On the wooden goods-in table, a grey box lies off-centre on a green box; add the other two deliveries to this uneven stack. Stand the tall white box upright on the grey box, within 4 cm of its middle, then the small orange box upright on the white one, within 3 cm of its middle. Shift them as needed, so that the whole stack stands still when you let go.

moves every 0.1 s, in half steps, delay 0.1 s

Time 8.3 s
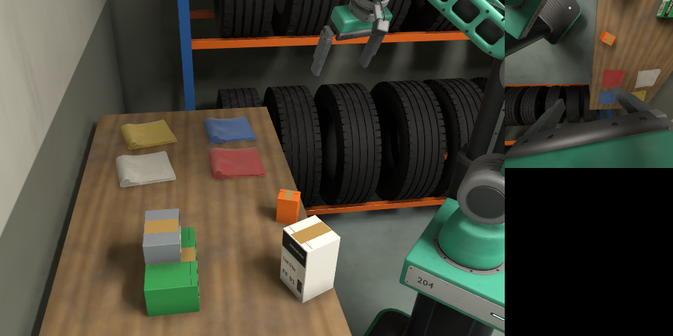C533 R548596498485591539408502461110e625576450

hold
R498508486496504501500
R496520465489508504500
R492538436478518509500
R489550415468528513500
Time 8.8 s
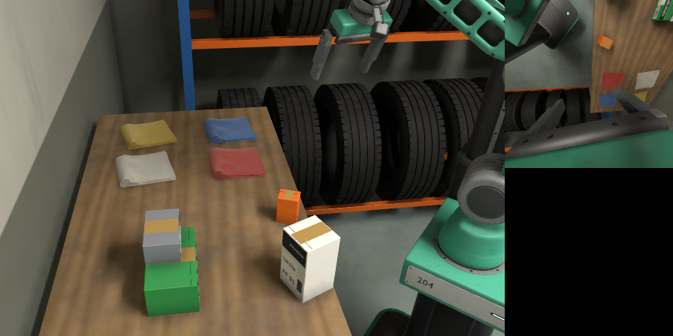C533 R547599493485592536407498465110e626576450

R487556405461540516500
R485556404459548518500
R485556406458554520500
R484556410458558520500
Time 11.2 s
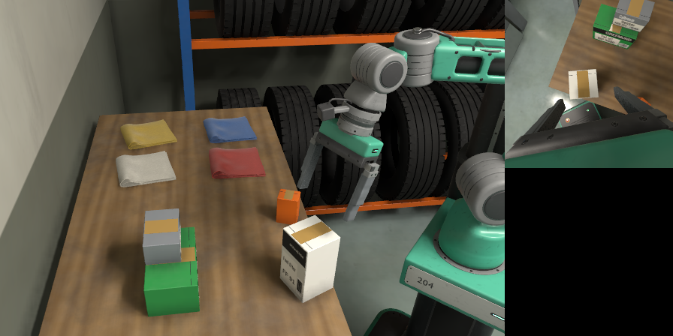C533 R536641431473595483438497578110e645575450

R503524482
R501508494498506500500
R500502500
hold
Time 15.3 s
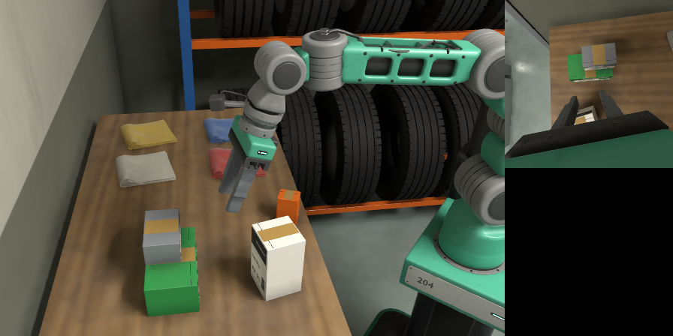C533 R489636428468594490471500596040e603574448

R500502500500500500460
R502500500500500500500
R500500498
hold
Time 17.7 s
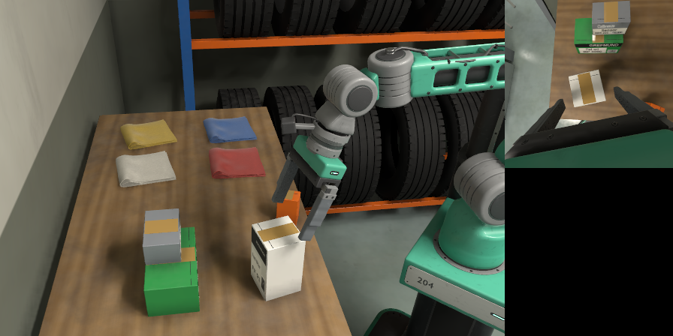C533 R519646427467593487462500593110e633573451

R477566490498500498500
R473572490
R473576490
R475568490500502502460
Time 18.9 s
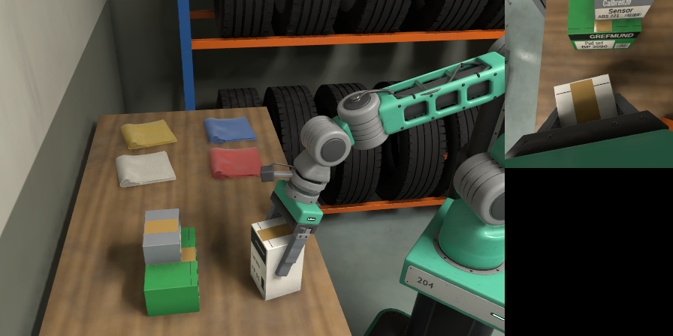C533 R511669424468594486462501593080e619575449

R500500500500500500490
R500500500500500500490
R500500500500500500490
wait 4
R500502500
hold
hold
R500482500
R498460500500502500500
R488426502500504500500
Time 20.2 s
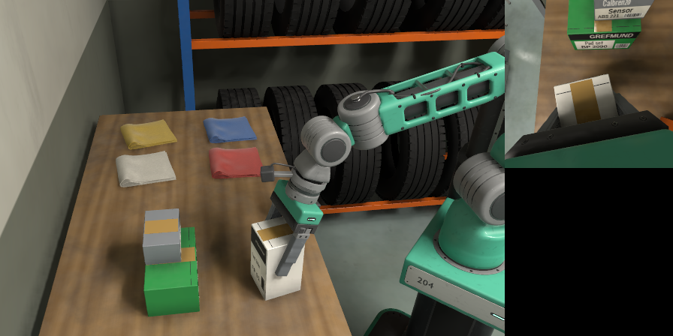C533 R511669424468594487462500593080e620575449

R475408504500508500500
R454398509500510500500
R436404510500512500500
R419414513500514500500
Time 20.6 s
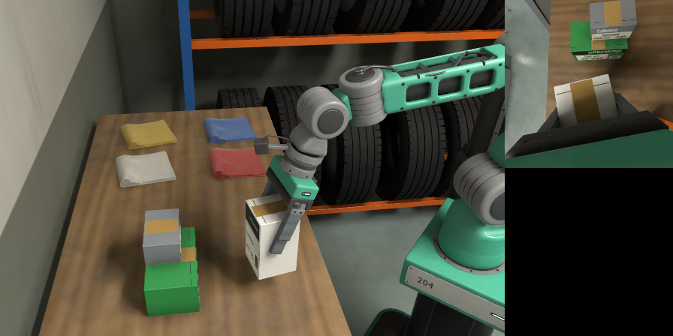C533 R507653424467594488467500594080e619573449

R409424514500516502500
R400434516500516502500
R394444517500516502500
R388458516500516502500
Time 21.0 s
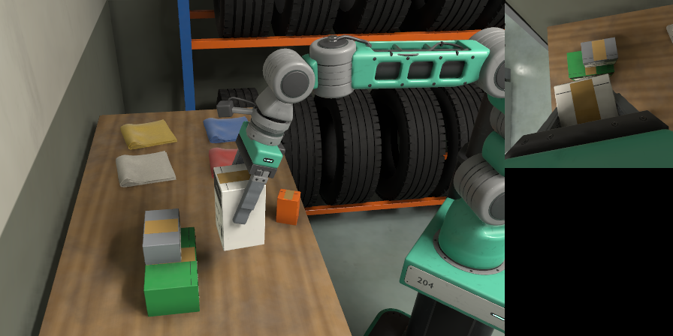C533 R490637427466594491476501597080e604574447

R388468516500514502500
R394478515502512502500
R402490517502510502500
R423502512499508504500
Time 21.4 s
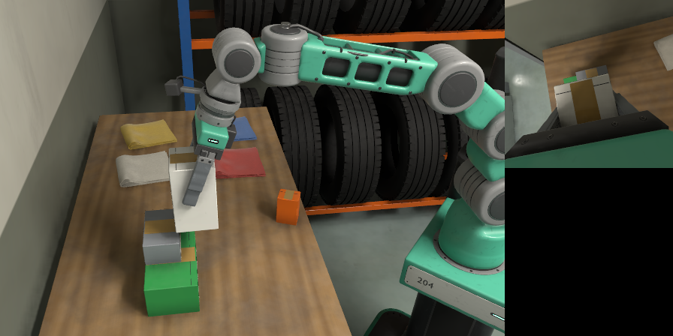C533 R466630430467594495487500599080e577585445

R444512507
R471510503500502502500
hold
hold
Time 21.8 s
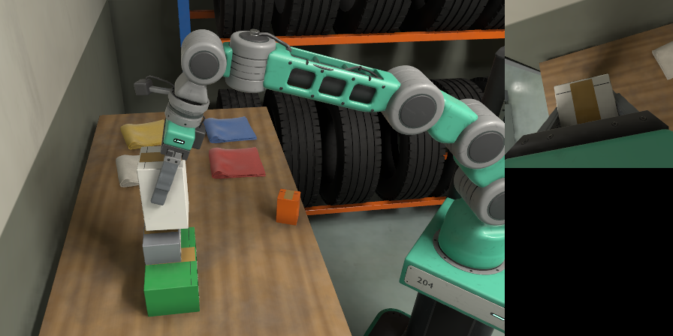C533 R456632432466594496490501599080e569591444

hold
R500498500
hold
hold
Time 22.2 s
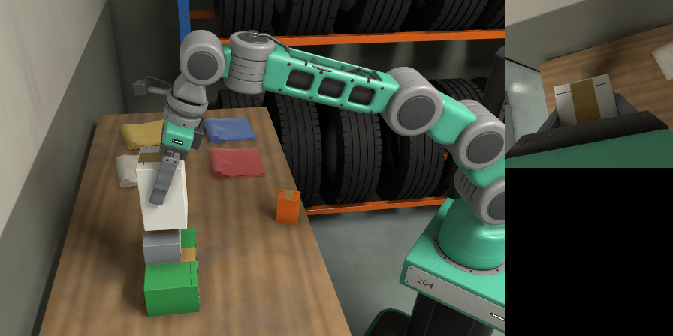C533 R456632432465594496490500599080e569591444

R490510500
R480522499500500502500
R480530499
R490526498
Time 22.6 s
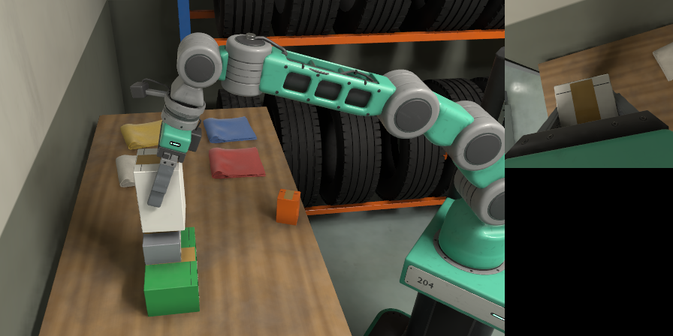C533 R454634431465594496490501599080e568592444

R500516500
R500510500500500500522
R500504500
hold
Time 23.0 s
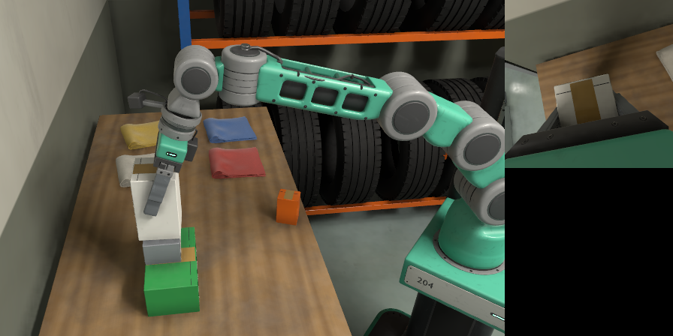C533 R453638431465593496490501599080e568593444

hold
hold
hold
hold
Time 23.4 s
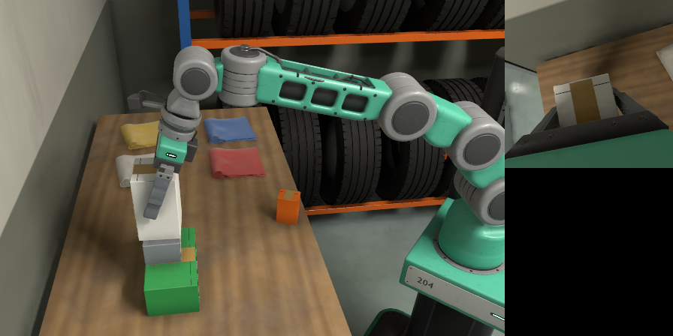C533 R453638431465594496490501599100e567593444

hold
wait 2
R510476502500500500508
R520450501
R532418503
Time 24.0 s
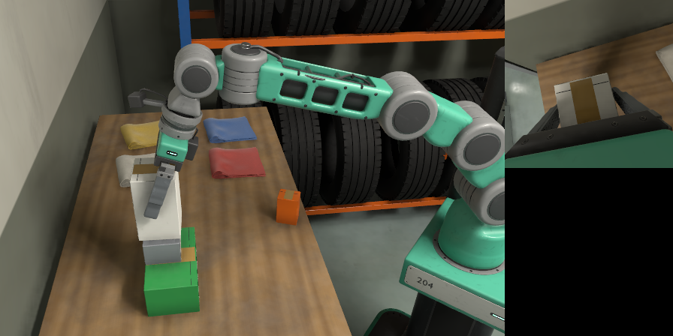C533 R454636431465593496490501599102e568593444

R540406504
R551400510502502500500
R566408517502506502500
R585426524502508502500
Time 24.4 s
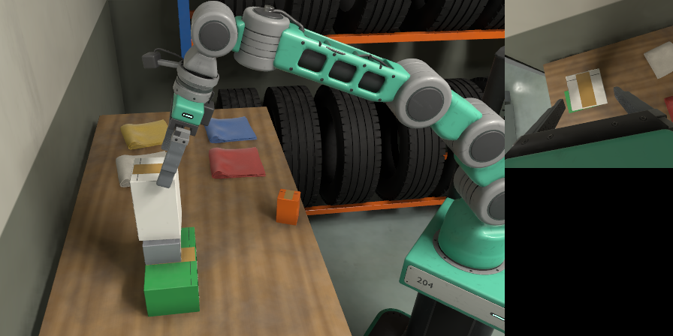C533 R462618433464593497491500600110e572587444

R599448536502508500500
R610474546500508500500
R611494551500508502500
R613512551500510502500
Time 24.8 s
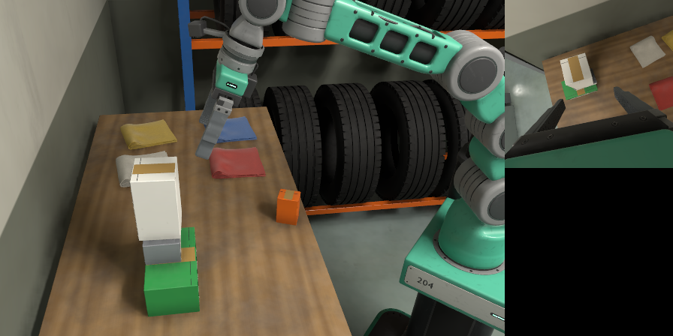C533 R481609440462592499496500600110e592574446

R607522550502510500490
R601534551502510500500
R599542553502510502481
R597550552502512502500
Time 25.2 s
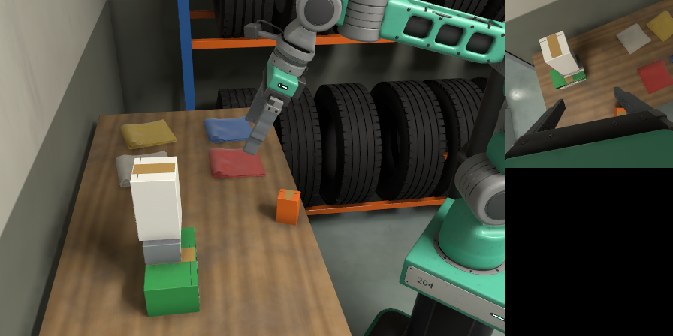C533 R504615452459591502504499600110e623569450

R591556551500512502473
R585564552500512500500
R575566549500510500500
R550546530502506500500
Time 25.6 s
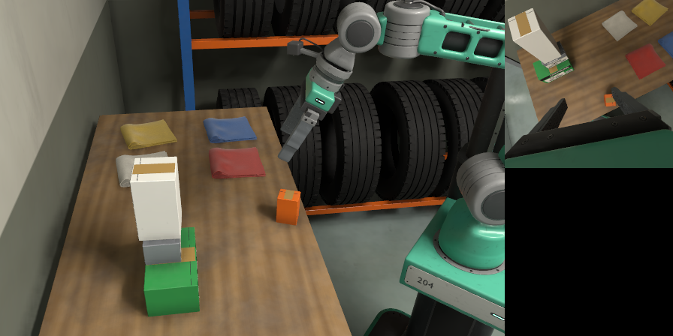C533 R521627462457590505511500599091e642572448

R520518513
R504504503500500498493
R516526515500502500500
R538558530500506502500
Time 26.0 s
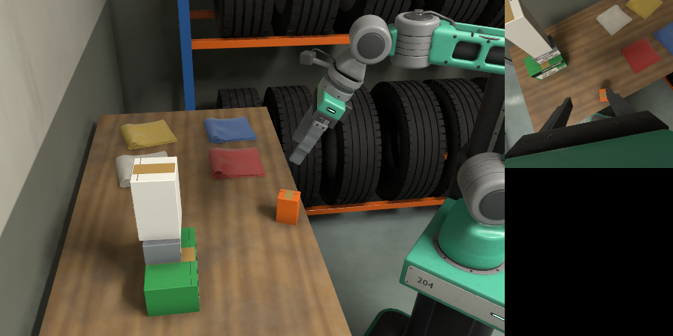C533 R523629464457590506512499599076e645573448

R502500500500500500500
R482470485
hold
hold
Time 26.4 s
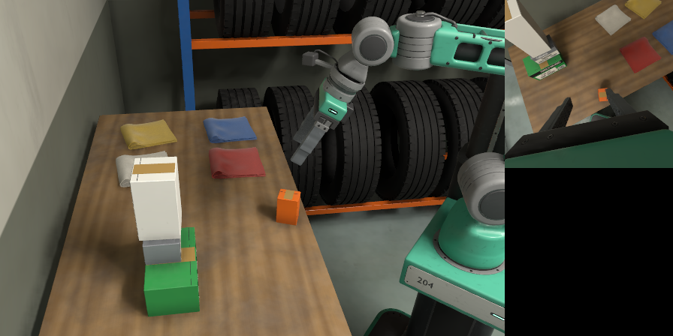C533 R524631464457590506512499599076e646573447

hold
R496502501
R487514508500502500500
R477528517
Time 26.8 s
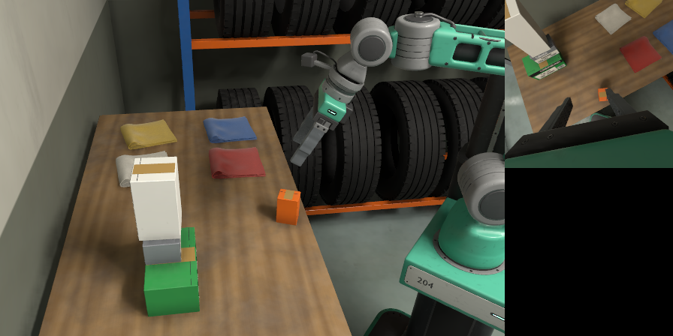C533 R524631465457590506512499599076e645573447

R473552528500506502500
R477570539500508502500
R491584543499510504500
R499588544501510504500
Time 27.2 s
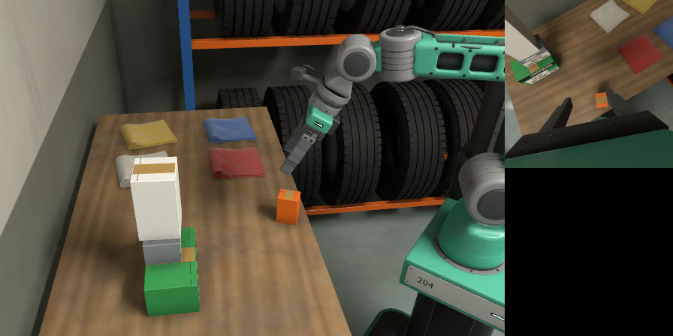C533 R519641470457590507516500599076e640573447

R506584535501510504500
R506574525502508502500
R506560515500506502500
R503548509500504500500
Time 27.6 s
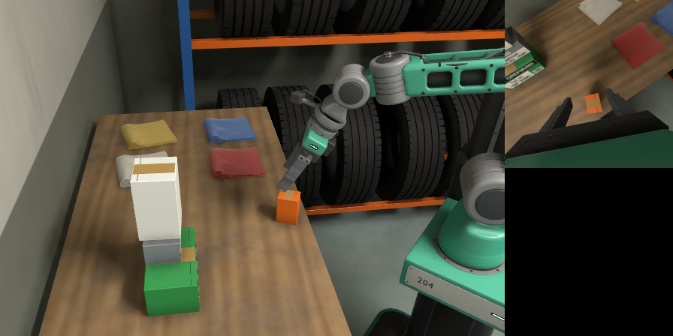C533 R520659477456589510522500597076e637574447

R502526502
hold
hold
hold
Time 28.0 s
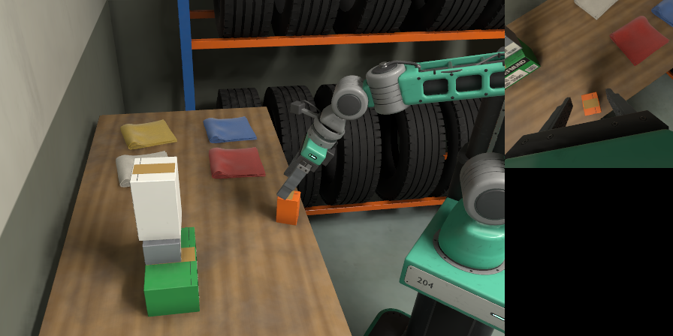C533 R520662477456589510523500597076e636574447

R498518502500502502500
R498536502
R498558502500502500500
R498564502502502500500
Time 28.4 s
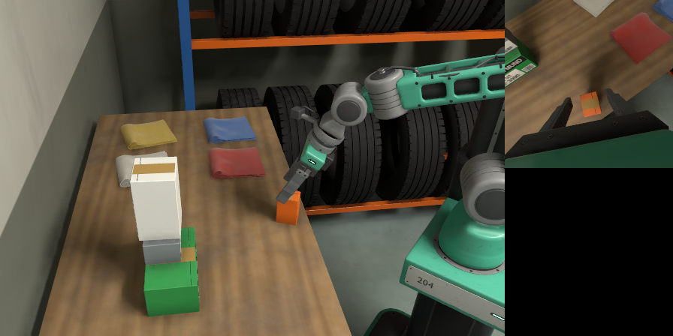C533 R520668478455589511524500597076e634575448

R498568502
R500558502502502502460
R502546500500500502460
R500534500500500500460
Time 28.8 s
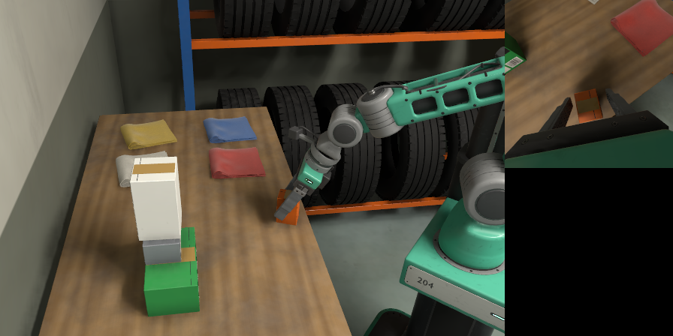C533 R519680478455589512525500597074e629575449

R500518500500500500460
R498506500500500500460
R500500500500500500460
R500500500500500500460
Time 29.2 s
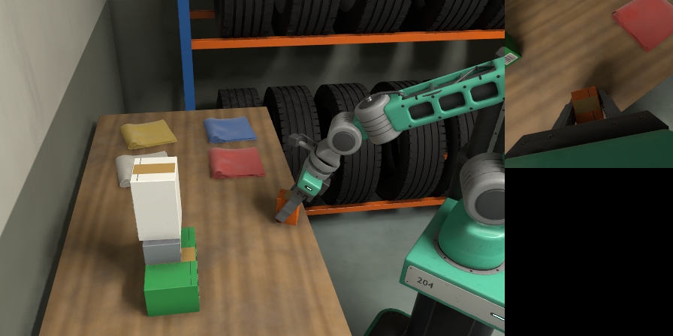C533 R519682478455589512525500597042e628576449

R500500500500500500460
hold
hold
R500482500
R498460500
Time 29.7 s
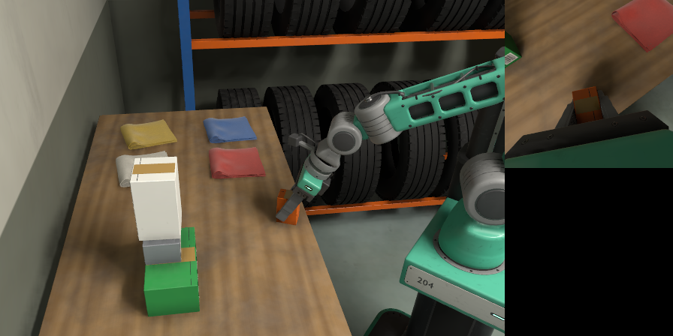C533 R519682478455589512525500597039e628576449

R494430497500498500500
R489412492500494500500
R478398484500492500500
R469394479500492500500
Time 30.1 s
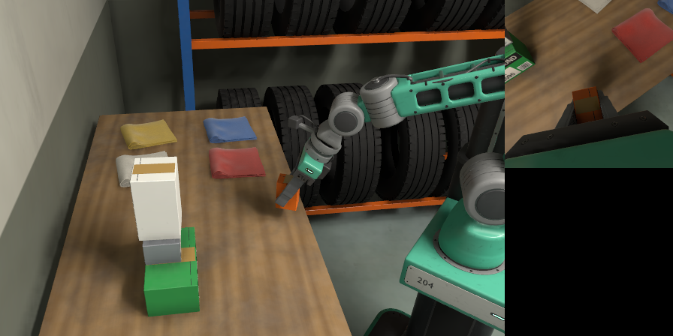C533 R518668477455588511523500597039e633574448

R460396473500490500500
R453402468500490500500
R447406463498488500500
R440408460498488500500
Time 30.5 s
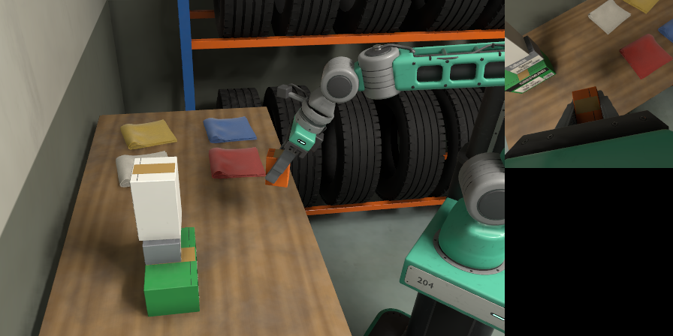C533 R509646470454589508516500599039e631572449

R436412457500488500500
R432418455500488500500
R429422450500486500500
R427426450500486502500
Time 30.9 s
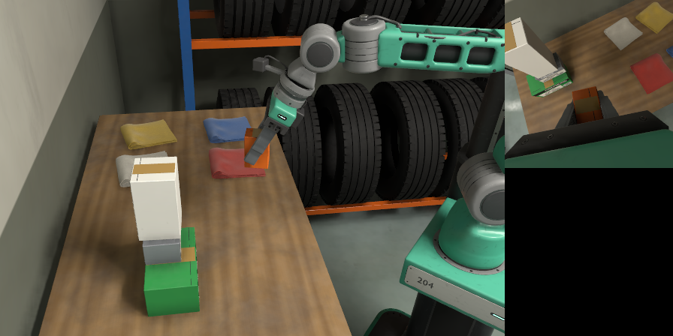C533 R498631462454589504509500600039e623570450

R423430449500486502500
R420432446500488502500
R418440444500488502500
R416446442500488502500
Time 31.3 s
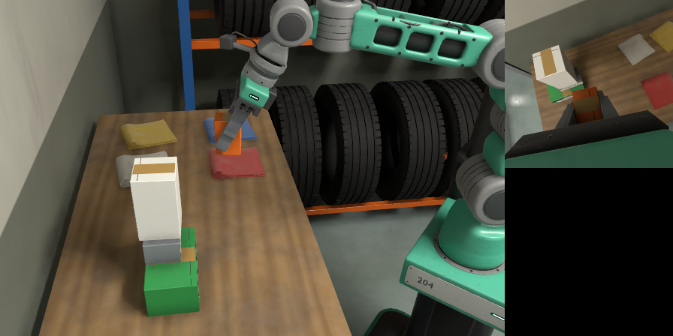C533 R483617452454589500500500600039e608570451

R412452441500488502500
R410460441500490502500
R414476443500492502500
R423488449500494502500
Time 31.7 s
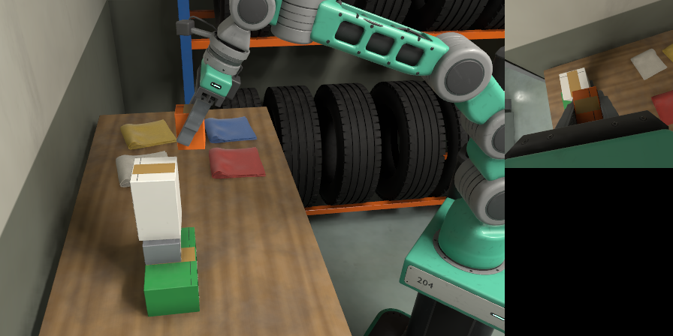C533 R466608440454589497493499600039e588576448

R438504459500496502500
R454514470
R476512484500498502500
hold
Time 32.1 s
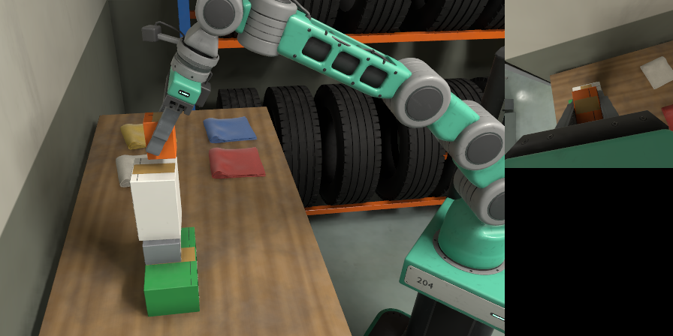C533 R455609432454589496490500600039e572586444

hold
hold
hold
R488514498
R479526494498500498500
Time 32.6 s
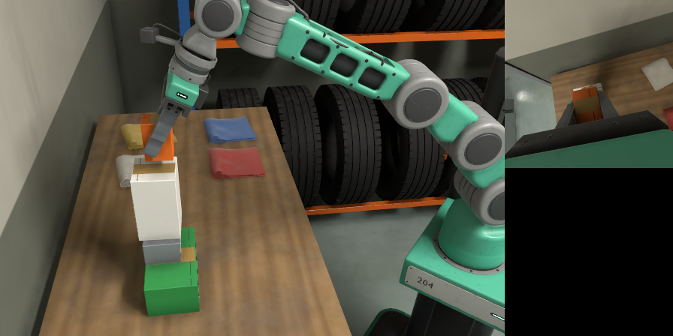C533 R455609432454589495489500599039e571587444

R479534494
R490528498
R500516500
R502510500500500502523
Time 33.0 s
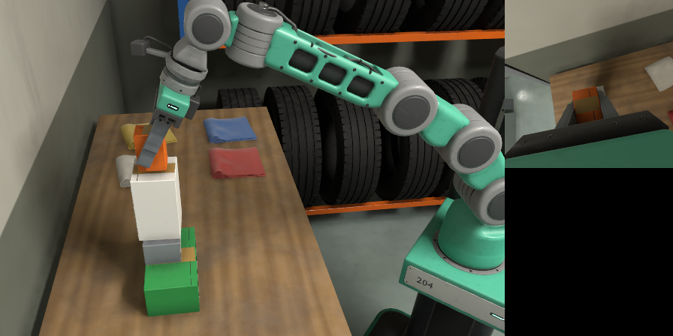C533 R452615431455589495489500599039e568590444

hold
R500504500
hold
hold
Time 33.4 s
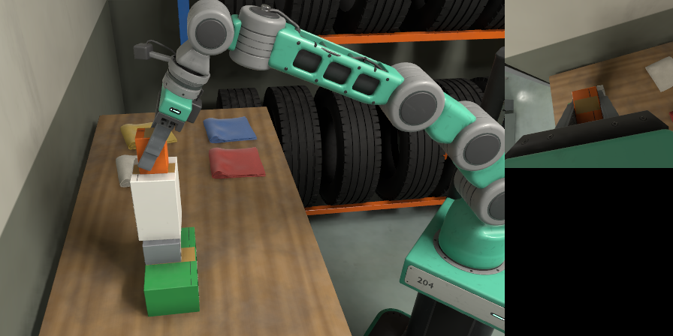C533 R452616431454589495489500599040e570589444

hold
hold
hold
hold
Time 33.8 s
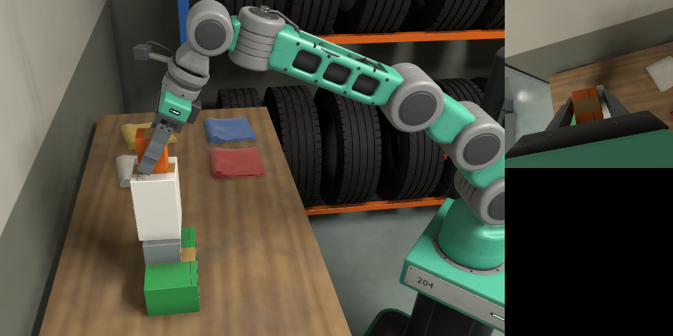C533 R452616431454589495489500599062e570589444

hold
R510482502500500500540
R520462501500500500540
R532436503500500500540
R542428503500500500540
R560432506500500500540
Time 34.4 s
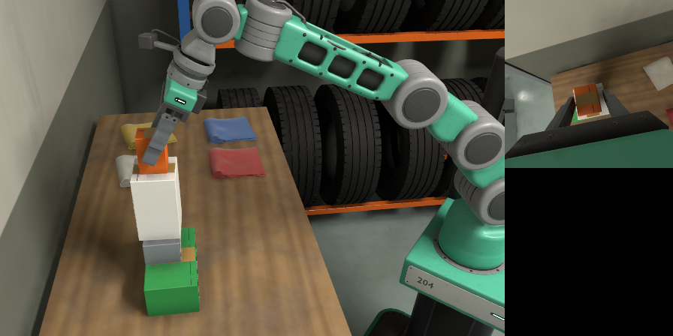C533 R455610432454589495489500599064e571587445

R580444509500500498537
R590460509
R588476508e594454507
R574488506e582468507
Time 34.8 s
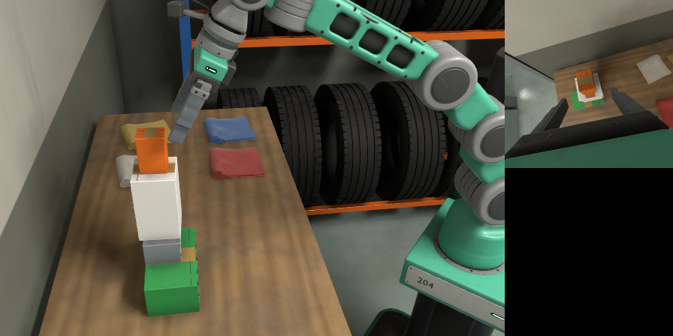C533 R469598434454589495490500599100e584577446

R558490505
R530494503
hold
R502500500
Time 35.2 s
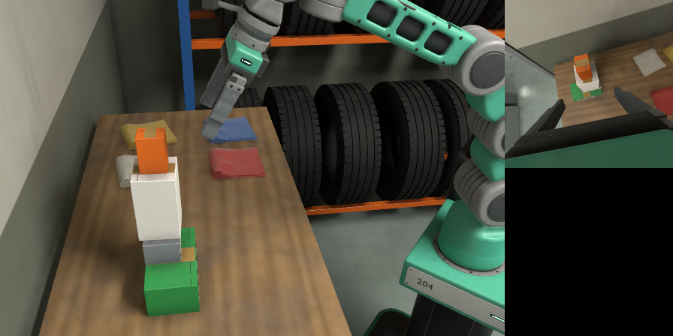C533 R481596435454589495489500599110e597572447

R500500500500500500500
hold
hold
hold
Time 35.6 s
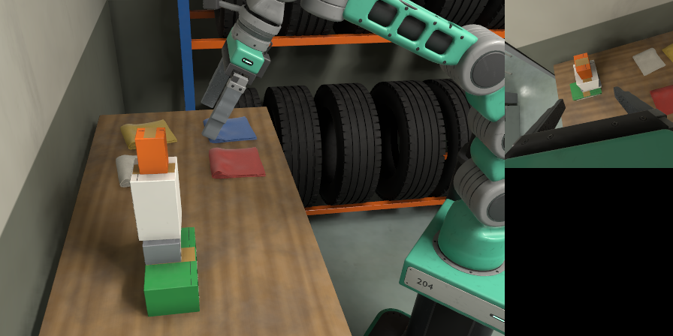C533 R481596435454589495489500599110e597572447

hold
hold
hold
hold
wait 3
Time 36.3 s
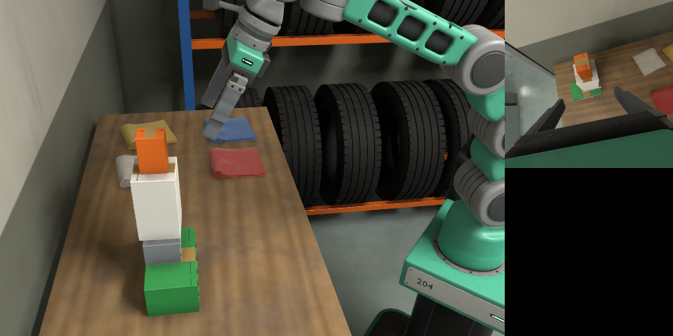C533 R481596435454589495489500599110e597572447

hold
hold
hold
hold
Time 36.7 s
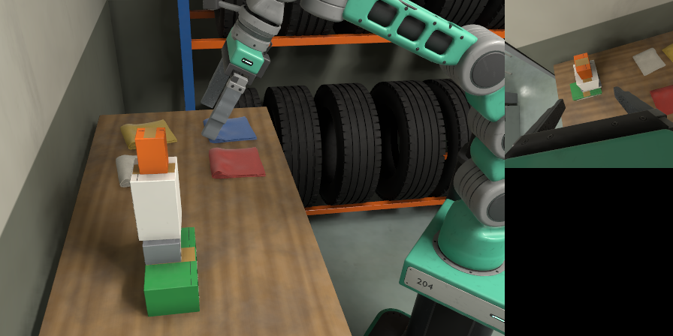C533 R481596435454589495489500599110e597572447

done
